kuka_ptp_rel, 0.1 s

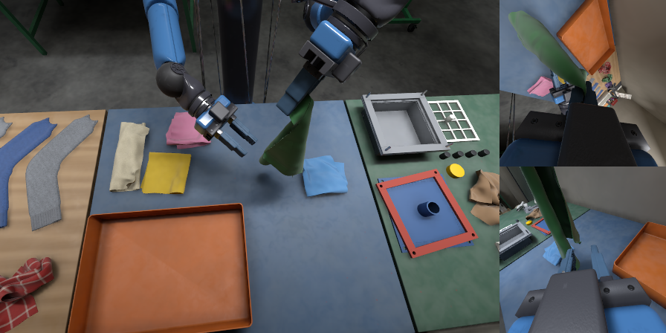R joints -15 -10 99 61 -43 -69, 482 28 223, 55 76 -34, 81 -58 1, 32. L joints -2 8 131 30 -108 67, 492 93 394, 40 -50 -77, 59 -50 63, 6. Torso joints 841. Base. Camera 738 10 704, -39 5 -92, 0 100 6

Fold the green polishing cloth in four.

R: PTP_REL {A1 -0.46, A2 0.59, A3 -0.77, A4 -0.08, A5 0.48, A6 0.12}
L: GRIP(4.6)
